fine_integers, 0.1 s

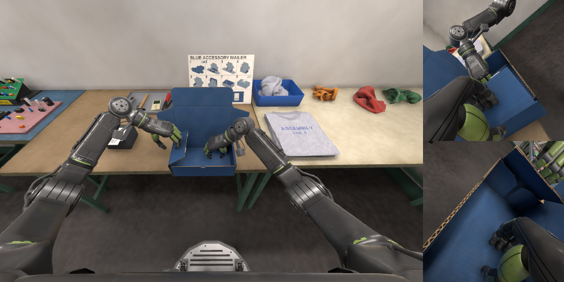R 511 -21 18, 8 -2 -100, 3 100 -1, 36, tips 15 21 124, 21 73 125, 4 73 125, -12 73 122, -28 74 109. L 489 171 120, 0 -13 -99, 0 99 -13, 36, tips 15 -21 124, 21 -72 125, 4 -72 125, -13 -73 121, -27 -75 109. Base. Head 0 48. Camera 100 1 584, 67 0 -74, 0 -100 0
51142,-2097,1786,469,30616,-237,3629,1477,2143,12415,2101,7283,12463,385,7259,12513,-1229,7270,12178,-2771,7446,10929,48880,17144,11963,-10,31338,-2111,3574,1489,-2140,12433,2091,-7190,12543,392,-7236,12526,-1280,-7311,12127,-2717,-7537,10908,0,0,0,-17,8362

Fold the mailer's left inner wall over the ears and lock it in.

50899,-2346,798,421,30662,-586,3990,1467,2173,12429,2196,7893,12584,388,7238,12518,-1227,7285,12180,-2765,7464,10929,48910,15731,10338,-23,31429,-385,3588,1485,-2120,12450,2089,-7258,12557,393,-7331,12542,-1282,-7302,12127,-2721,-7521,10908,-1,-2,-3,-19,8361
